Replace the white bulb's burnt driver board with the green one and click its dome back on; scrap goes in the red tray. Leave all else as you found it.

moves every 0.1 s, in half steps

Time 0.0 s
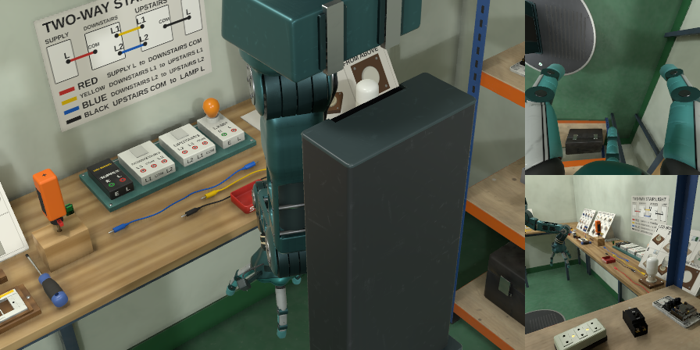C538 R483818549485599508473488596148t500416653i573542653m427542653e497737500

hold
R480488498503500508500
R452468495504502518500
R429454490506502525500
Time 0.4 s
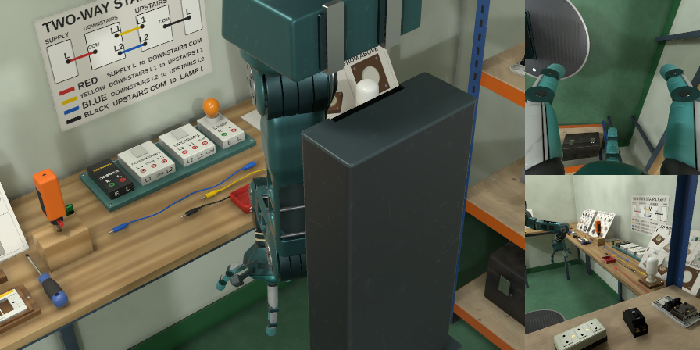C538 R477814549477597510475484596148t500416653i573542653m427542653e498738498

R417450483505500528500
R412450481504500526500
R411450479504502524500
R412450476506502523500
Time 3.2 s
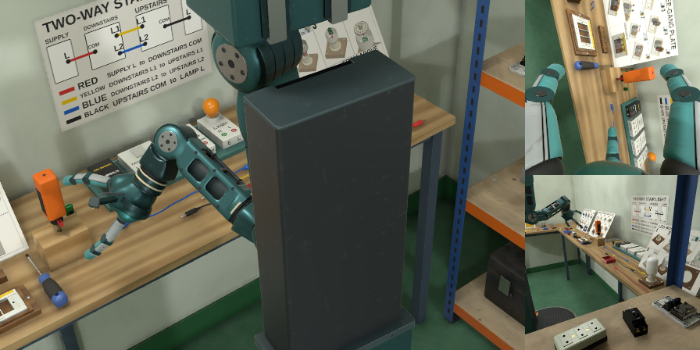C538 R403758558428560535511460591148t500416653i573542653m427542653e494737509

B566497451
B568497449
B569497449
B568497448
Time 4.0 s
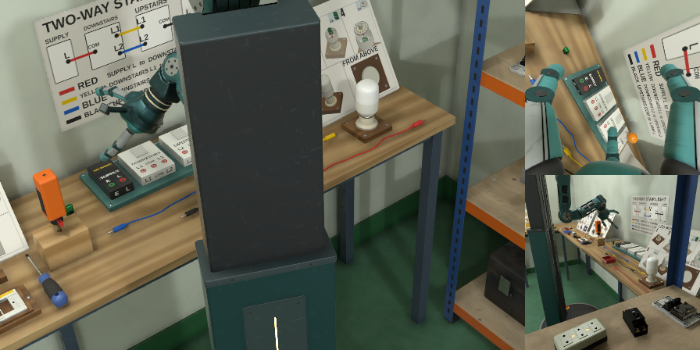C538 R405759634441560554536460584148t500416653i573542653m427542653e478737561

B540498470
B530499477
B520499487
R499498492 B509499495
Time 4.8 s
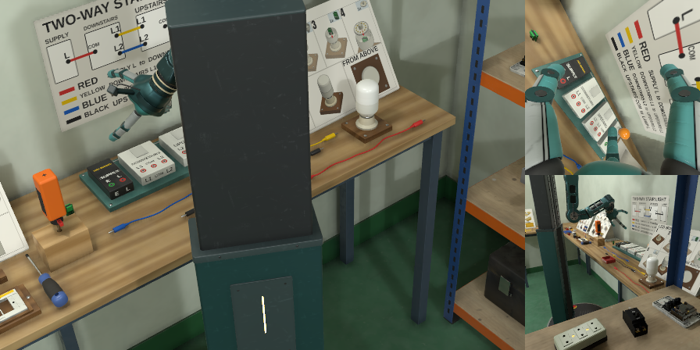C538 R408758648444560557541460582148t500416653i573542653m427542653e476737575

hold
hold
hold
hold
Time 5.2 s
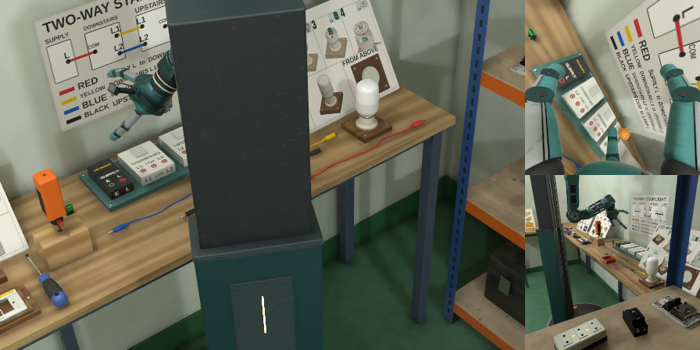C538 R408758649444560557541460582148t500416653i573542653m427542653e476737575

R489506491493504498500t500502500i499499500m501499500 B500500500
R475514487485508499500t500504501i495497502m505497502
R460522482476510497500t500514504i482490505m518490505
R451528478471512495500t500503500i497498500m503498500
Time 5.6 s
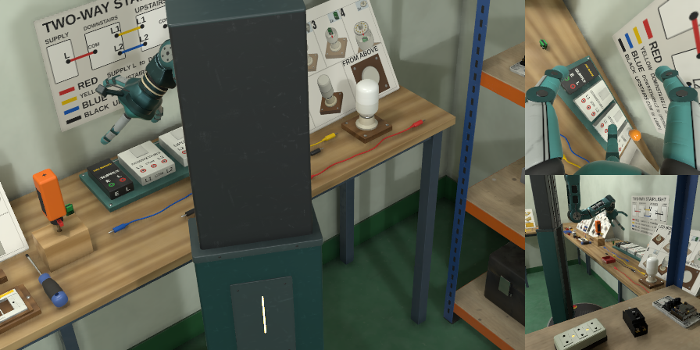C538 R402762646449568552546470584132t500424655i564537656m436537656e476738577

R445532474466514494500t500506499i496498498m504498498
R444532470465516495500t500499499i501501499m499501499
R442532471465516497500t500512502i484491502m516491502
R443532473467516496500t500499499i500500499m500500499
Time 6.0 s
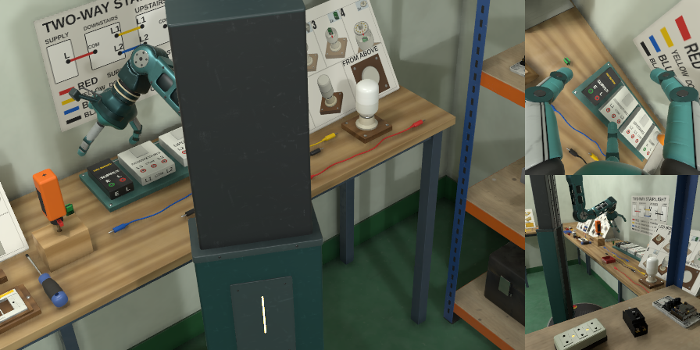C538 R390770640457581539555489583119t500430655i557533655m443533655e470738585

R445534474465516497500t500504498i498499498m502499498
R445532474465514497500t500505498i499499497m501499497
R444532472465514497500t500510499i494497498m506497498
R444534472465516495500t500510499i492495499m508495499
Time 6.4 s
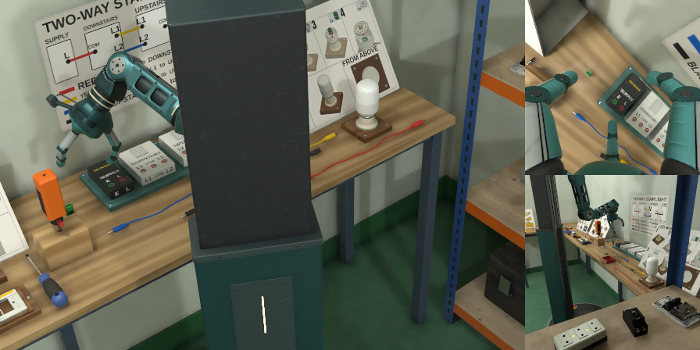C538 R378777633464591522565508576110t500436653i554531652m446531652e462736592

R447536473465516495500t500510500i490495500m510495500
R451538478467516496500i494497500m506497500
R458544480467516496500t500505500i495497500m505497500
R465548482465514497500t500505500i494497500m506497500
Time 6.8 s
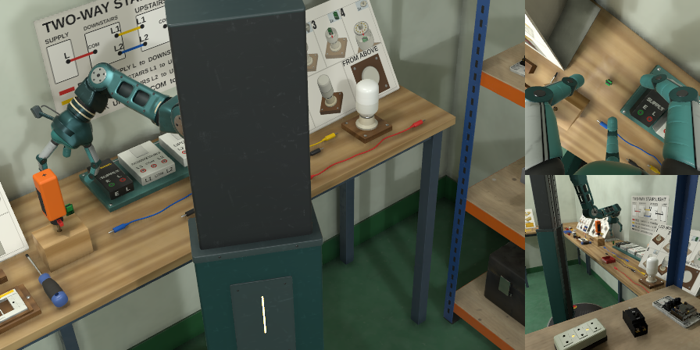C538 R368786628469595502574523563093t500445652i547527652m453527652e453734597

R470552485467514496500t500506500i491495500m509495500
R478554490470514497500t500507500i494497500m506497500
R485548492474512498500t500510500i496498500m504498500
R492536496482510497500t500505500i496498500m504498500
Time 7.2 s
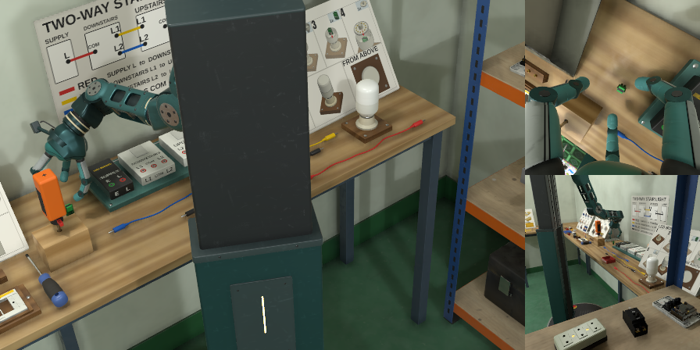C538 R364797625471594484580533550076t500454653i540523652m460523652e445730603

R497518499491506499500t500505500
Rt500506499i491495499m509495499
Rt500502500i499499500m501499500
hold
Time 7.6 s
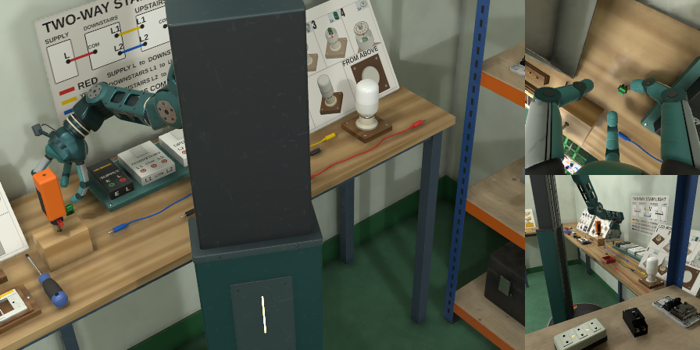C538 R364798625471594483581534548064t500459652i535520652m465520652e444730605

hold
hold
R500508500500496500500t500503500i498499500m502499500
R499516498500492500500t500505499i493496499m507496499
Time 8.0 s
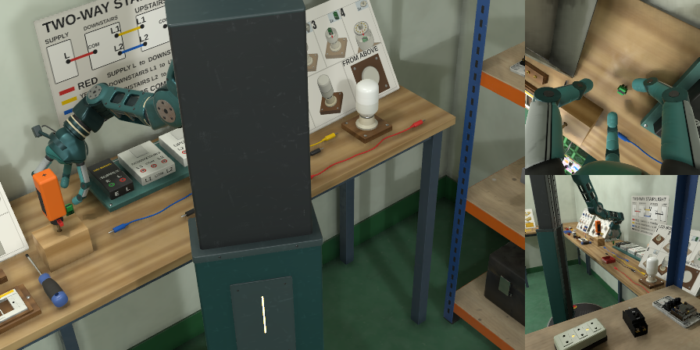C538 R364799625471594482580534550066t500459652i536521652m464521652e444729605

R500524500501490502500t500502500i498499500m502499500
R502528499500490500500t500506500i495497500m505497500
R502526499500490500500t500504501i496498501m504498501
R500522500500490500500t500505500i496498500m504498500
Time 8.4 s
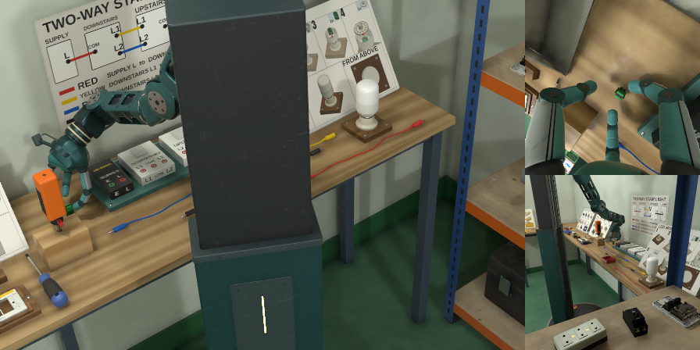C538 R364805625472594480576534555054t500465653i530518653m470518653e439726609

R499518498t500505500i496498500m504498500
R500516500
R502518499t500508498i489494497m511494497
R500516500t500502500i498499500m502499500
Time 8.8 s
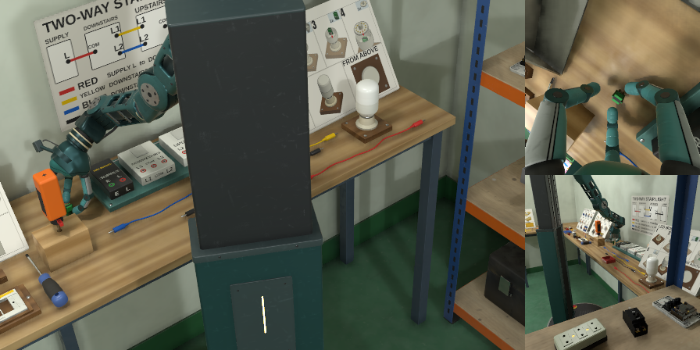C538 R364809625473594479575534556040t500472652i524514651m476514651e436723612

R500510500t500505499i494496498m506496498
Rt500499501i502501501m498501501
hold
hold
hold
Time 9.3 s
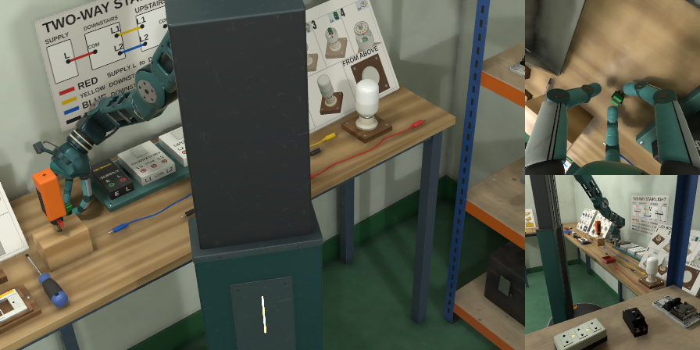C538 R364810625472594480575534556040t500472652i524514652m476514652e434722613

R501500497t500499500
Rt500503500i499499500m501499500
Rt500508500i494496500m506496500
R500498500t500512500i491495500m509495500
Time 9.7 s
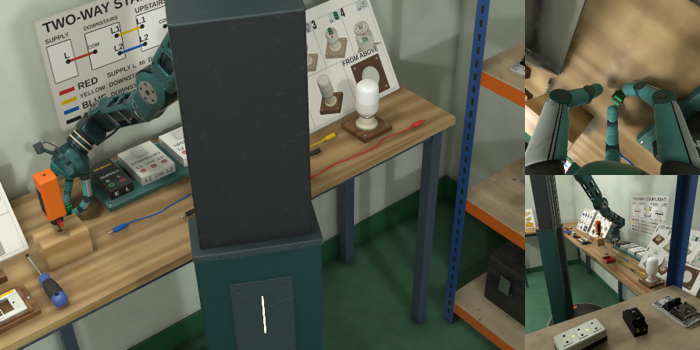C538 R364810624473594480575534556033t500476652i522513652m478513652e435723613

Rt500512500i491495500m509495500
Rt500505500i492495500m508495500
Rt500504500i496498500m504498500
Rt500501500i499500500m501500500
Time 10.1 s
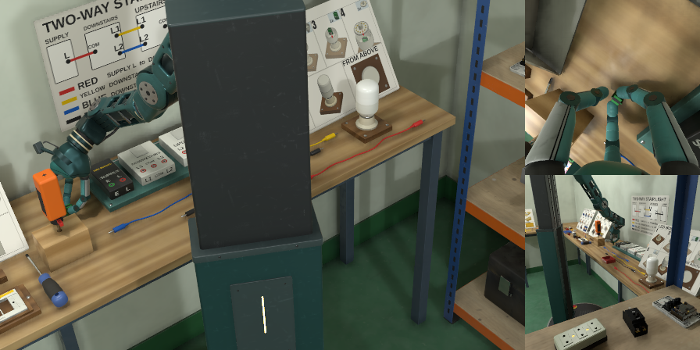C538 R364809624473594480575534556015t500485653i514508652m486508652e435723612

Rt500503499i499499499m501499499
Rt500503499i498499499m502499499
hold
hold
hold
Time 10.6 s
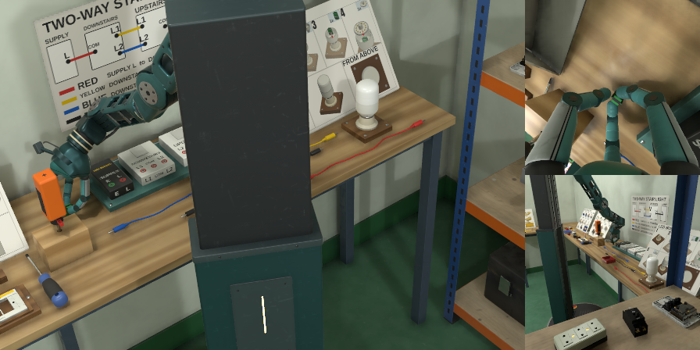C538 R364809624473594480575534556013t500488652i514508652m486508652e435723612

R500490500
R501478502
R504462501
R508444504
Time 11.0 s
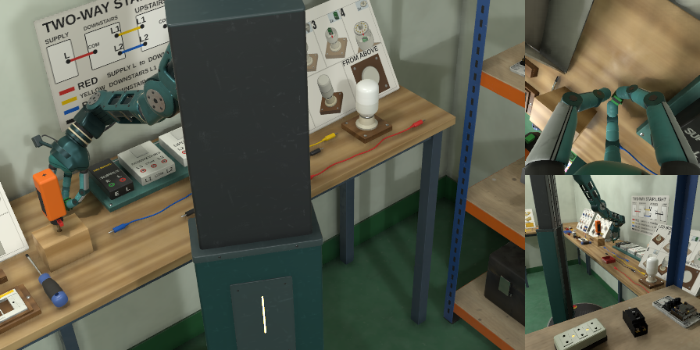C538 R364803625473594480575534556013t500488652i514508652m486508652e439726610

R516424510
R525412517
R543416528
R559426537498498501500
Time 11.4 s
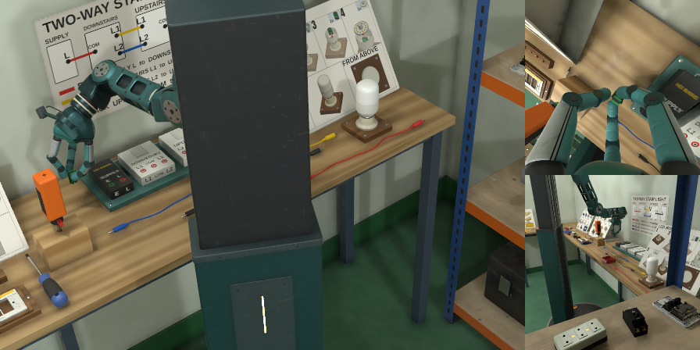C538 R371786629472594480575534556013t500488652i514508652m486508652e447730606

R570434546
R573440550
R575446549
R573448548
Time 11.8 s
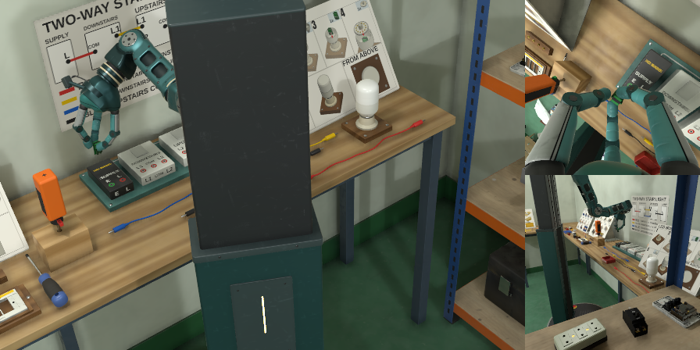C538 R387773639472594479575535557013t500488652i514508652m486508652e454732607

R560456541
R544466532
R525480519
hold
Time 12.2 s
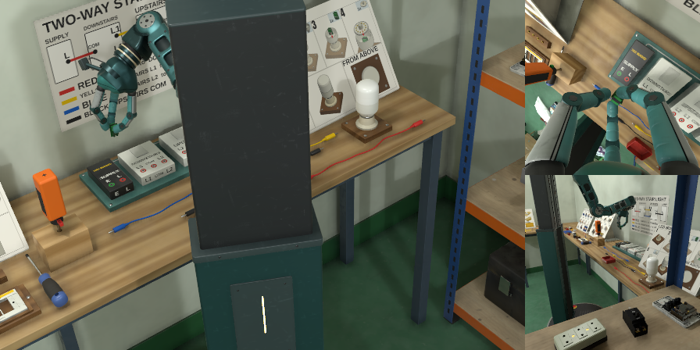C538 R395767645472594479575535557013t500488652i514508652m486508652e457731610

hold
hold
hold
hold
hold
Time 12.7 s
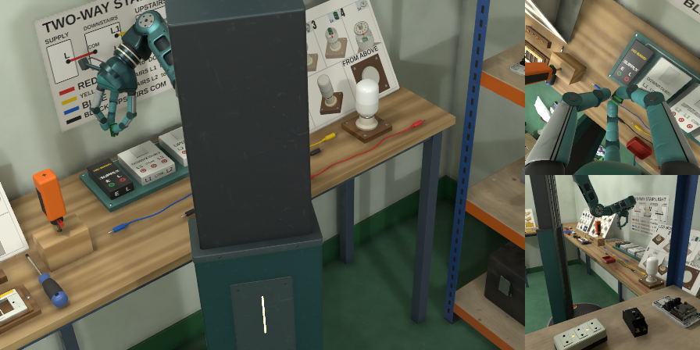C538 R395767645472594479575535557013t500488652i514508652m486508652e457731610

B498500500
B496500500
B494500500
B493500500
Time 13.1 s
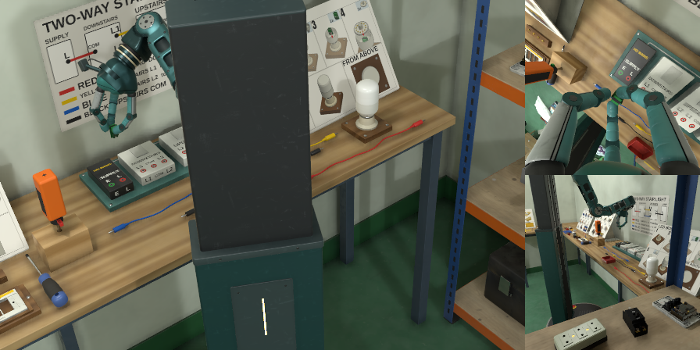C538 R395767643472594479575535557013t500488652i514508652m486508652e457731609

B492500500
B491500500
B490500500
B489500500
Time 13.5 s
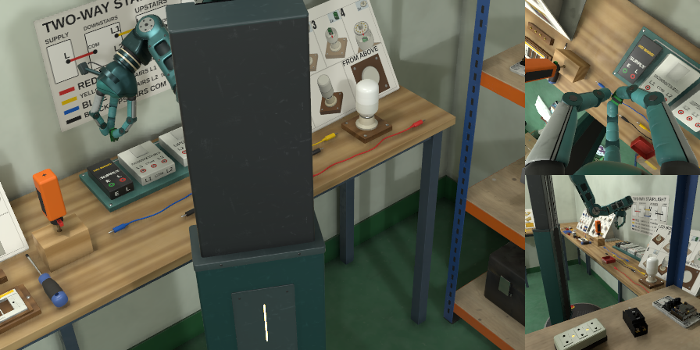C538 R396767639472594479574535557013t500488652i514508652m486508652e457731605

B489500500
B490500500
B491500500
B491500500
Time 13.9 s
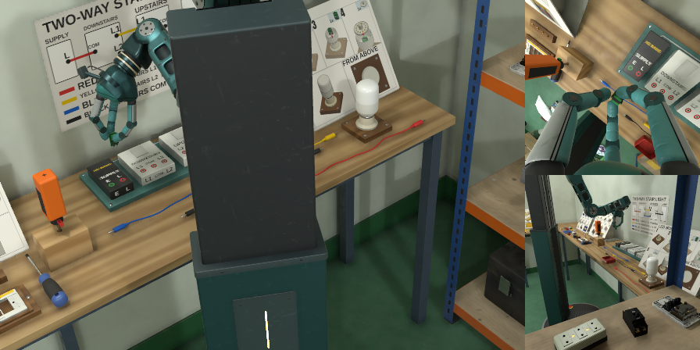C538 R397767634472594479574535557013t500488652i514508652m486508652e458731601

B491500500
B493500500
B495500500
B496500500
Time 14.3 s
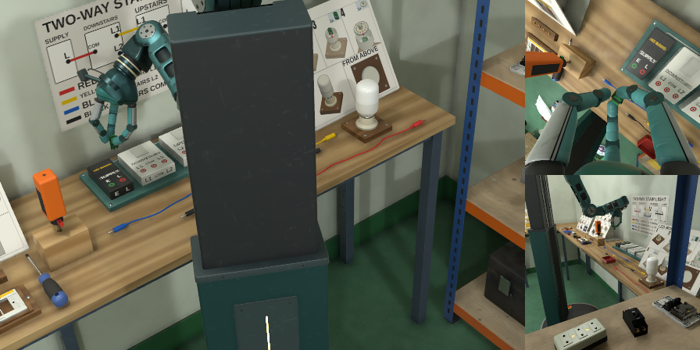C538 R397767632472594479574535557013t500488652i514508652m486508652e458731598

B497500500
hold
B499500500
B498500500
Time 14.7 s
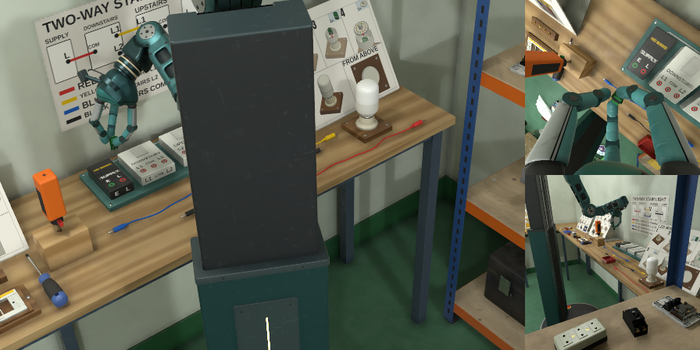C538 R397767631472594479575535557013t500488652i514508652m486508652e458731597

B496500500
B494500500
B493500500
B492500500
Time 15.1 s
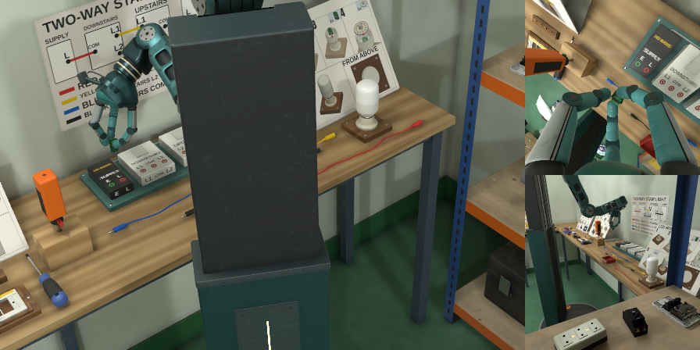C538 R397767629472594479574535557013t500488652i514508652m486508652e459731595

B491500500
B490500500
B489500500
B489500500
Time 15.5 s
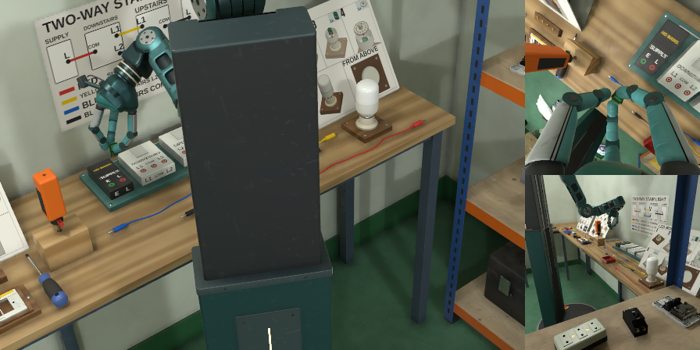C538 R398767624472594479574535557013t500488652i514508652m486508652e459731591

B490500500
B490500500
B491500500
B492500501
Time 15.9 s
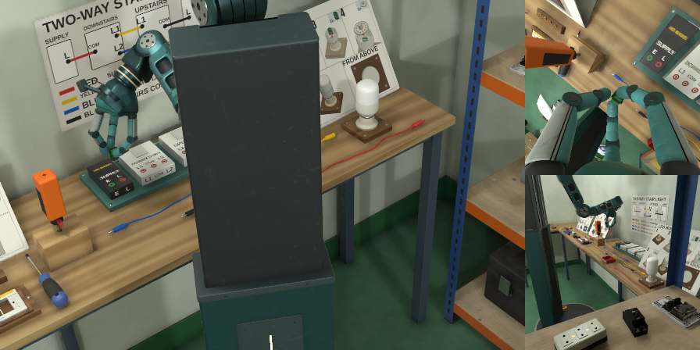C538 R399767620472594479574535557013t500488652i514508652m486508652e460731586

B493500501
B494500500
hold
B498500500
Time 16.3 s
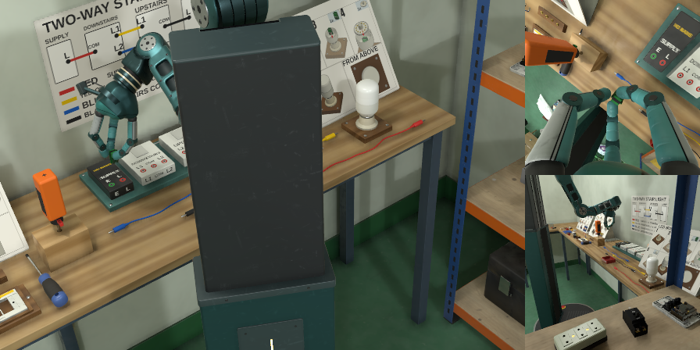C538 R399767618472594479574535557013t500488652i514508652m486508652e460731584

hold
B498500500
B498500500
B496500500
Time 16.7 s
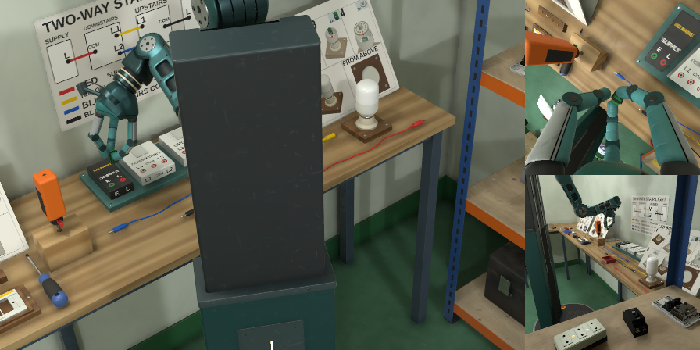C538 R399767617472594479574535557013t500488652i514508652m486508652e460731583

B494500500
B492500500
B492500500
B491500500
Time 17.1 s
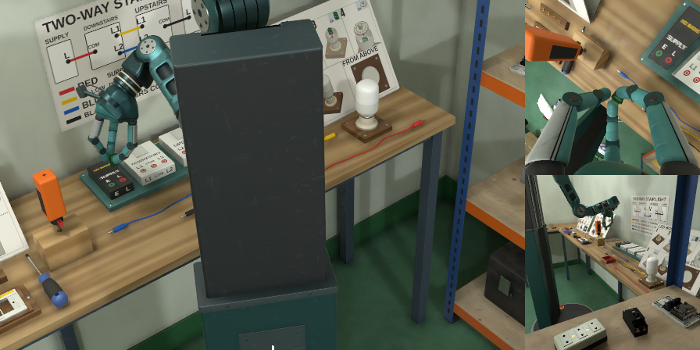C538 R399767614472594479574535557013t500488652i514508652m486508652e461731580

B490500500
B489500500
B490500500
B490500500
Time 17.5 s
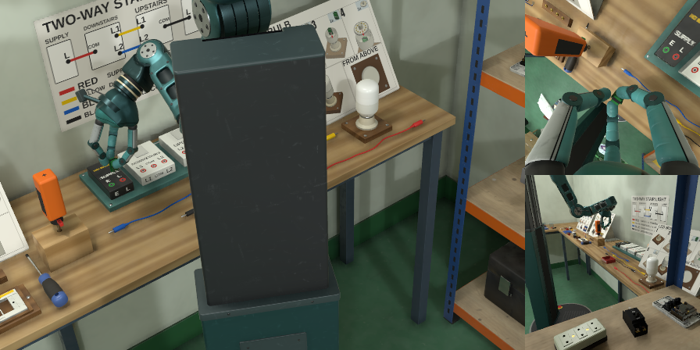C538 R400767610472594479574535557013t500488652i514508652m486508652e461731576

B490500500
B491500500
B492500500
B493500501
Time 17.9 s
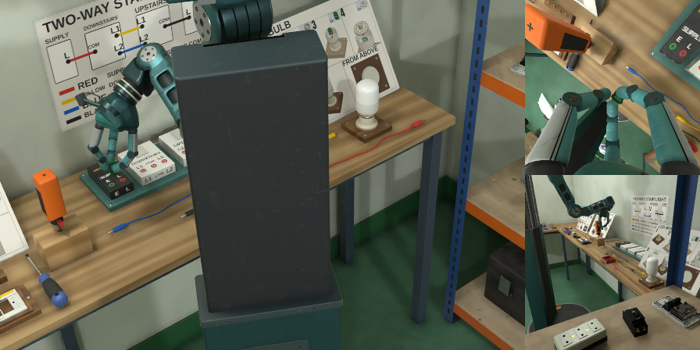C538 R401767606472594479574535557013t500488652i514508652m486508652e462731572

B494500501
B495500500
hold
hold
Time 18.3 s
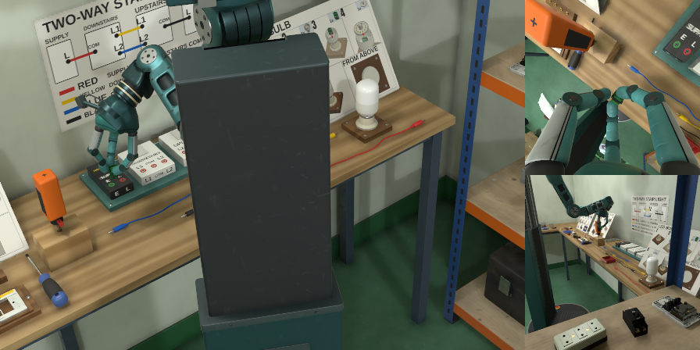C538 R401767604472594479574535557013t500488652i514508652m486508652e462731570

B499500500
B498500500
B496500500
B494500500
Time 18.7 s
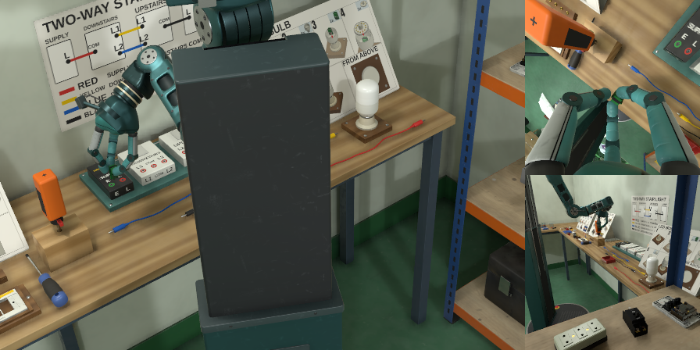C538 R401767603472594479574535557013t500488652i514508652m486508652e462731569

B493500500
B492500500
B491500500
B490500501
